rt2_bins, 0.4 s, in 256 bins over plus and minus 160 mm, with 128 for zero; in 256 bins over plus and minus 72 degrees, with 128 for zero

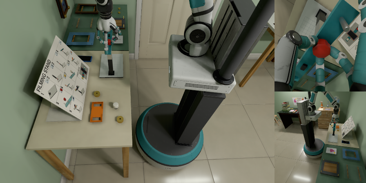R 507 -78 1029, -1 -1 -100, 97 -23 -1, 26, tips 0 -20 146, 92 -30 144, 14 19 146, -12 16 146, -93 -30 143. Base. Camera 281 753 1647, 3 -62 -78, -99 -11 5

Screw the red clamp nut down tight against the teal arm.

0 128 129 128 128 128 48 237 128 128 128 126 129 128 129 128 128 128 128 128 130 129 129 128 128 128
